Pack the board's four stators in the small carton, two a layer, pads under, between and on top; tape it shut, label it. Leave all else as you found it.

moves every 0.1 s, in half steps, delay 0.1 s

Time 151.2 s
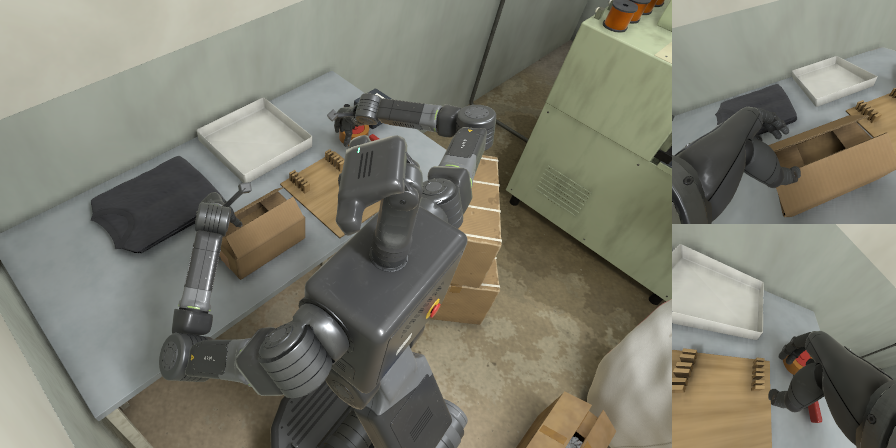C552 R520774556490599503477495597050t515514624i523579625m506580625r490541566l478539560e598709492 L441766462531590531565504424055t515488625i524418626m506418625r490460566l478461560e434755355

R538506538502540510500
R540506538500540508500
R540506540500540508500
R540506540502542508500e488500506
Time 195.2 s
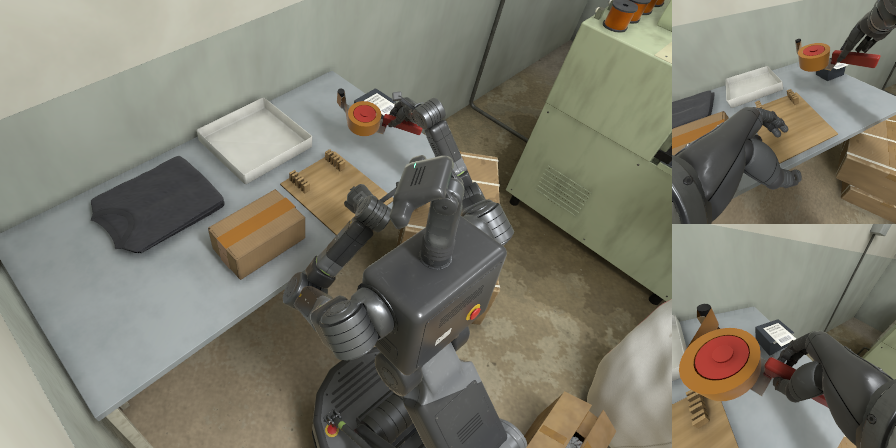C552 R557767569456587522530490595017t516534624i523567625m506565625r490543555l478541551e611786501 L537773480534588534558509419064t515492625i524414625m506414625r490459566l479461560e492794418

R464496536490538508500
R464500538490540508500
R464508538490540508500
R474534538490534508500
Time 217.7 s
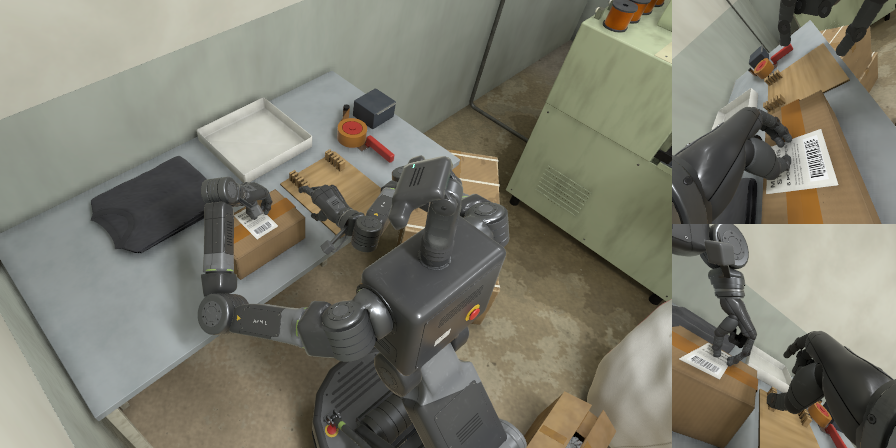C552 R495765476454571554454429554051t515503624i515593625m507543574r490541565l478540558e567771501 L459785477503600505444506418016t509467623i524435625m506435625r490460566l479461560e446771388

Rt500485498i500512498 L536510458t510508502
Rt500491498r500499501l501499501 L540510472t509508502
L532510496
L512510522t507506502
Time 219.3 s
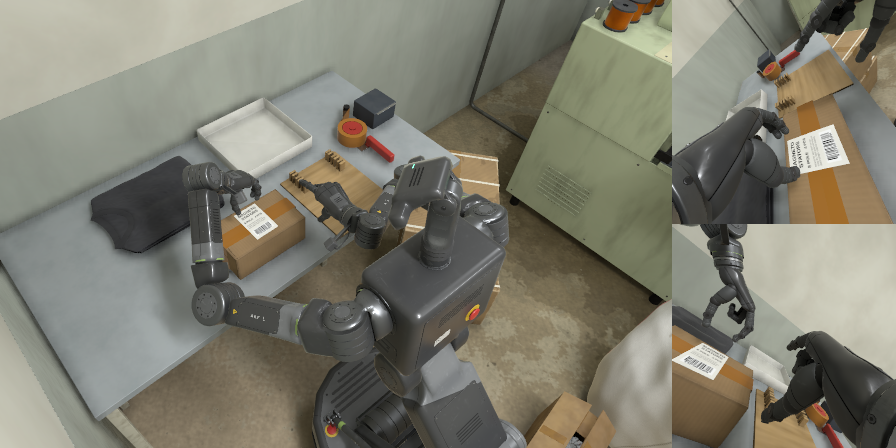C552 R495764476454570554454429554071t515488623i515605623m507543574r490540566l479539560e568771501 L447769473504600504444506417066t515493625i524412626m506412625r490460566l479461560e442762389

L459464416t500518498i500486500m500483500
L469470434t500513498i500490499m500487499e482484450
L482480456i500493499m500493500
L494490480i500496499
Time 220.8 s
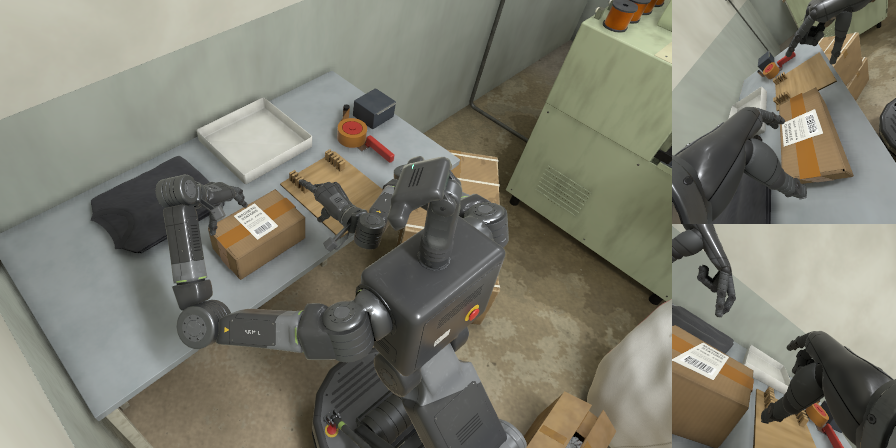C552 R495765476454571554454429554071t515488623i515605623m507543574r490540566l479539560e568771501 L440763459504600504444505418096t515512623i524394624m506394626r490460566l479461560e439759378

hold
hold
hold
hold
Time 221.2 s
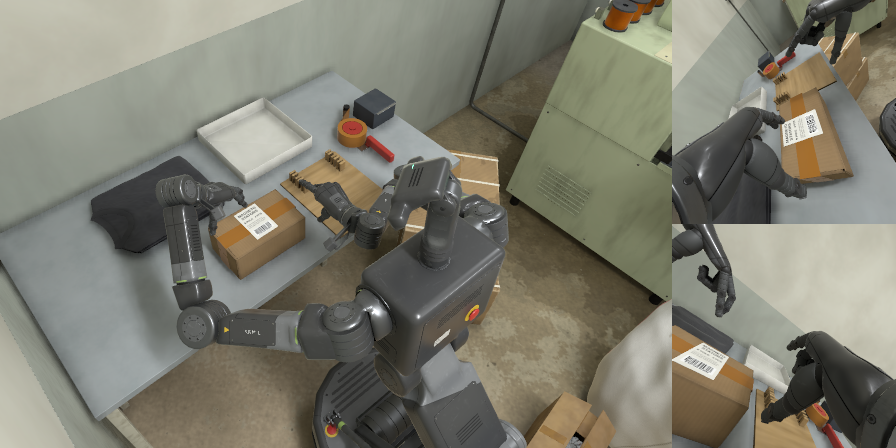C552 R495765476454571554454429554071t515488623i515605623m507543574r490540566l479539560e568771501 L440763459504600504444505418096t515512623i524394624m506394626r490460566l479461560e439759378

hold
hold
hold
hold
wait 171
done
